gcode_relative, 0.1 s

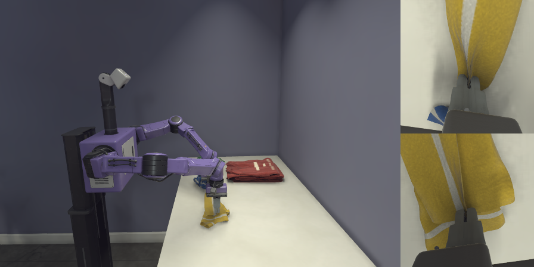R 565 -138 843, 0 0 -100, 100 -1 0, 2. L 536 131 815, 0 0 -100, -100 1 0, 2. Base. Camera 528 -1280 1456, -2 98 -21, 100 2 -3

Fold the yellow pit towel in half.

T1 G91 G1 X0.0 Y0.0 Z0.0 A0.0 B0.0 C0.0 S0.0
T2 G91 G1 X-0.1 Y-0.8 Z1.3 A0.0 B0.0 C0.0 S2.1
